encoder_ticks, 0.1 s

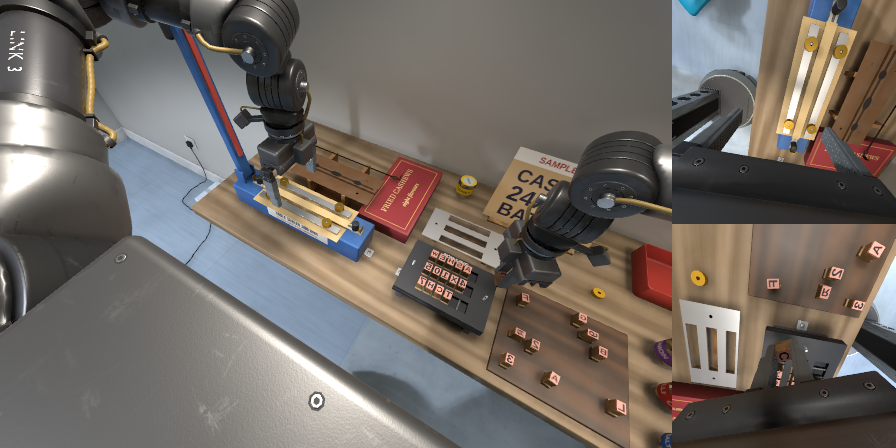R joints 99 16 -111 100 -70 5 60, 509 -125 106, 0 0 -100, -92 -40 0, 19. L joints 123 48 -122 126 -72 14 73, 431 331 209, 0 0 -100, 100 -2 0, 110. Torso joints 762. Base. Camera 114 39 622, 52 31 -80, 51 -86 0
3177,2229,781,3188,1249,2110,2730,19,3450,2595,656,3482,1227,2203,2874,110,762,0,0,2048

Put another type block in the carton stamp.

3180,2183,774,3161,1261,2123,2926,0,3451,2596,656,3483,1227,2204,2874,110,762,0,0,2048
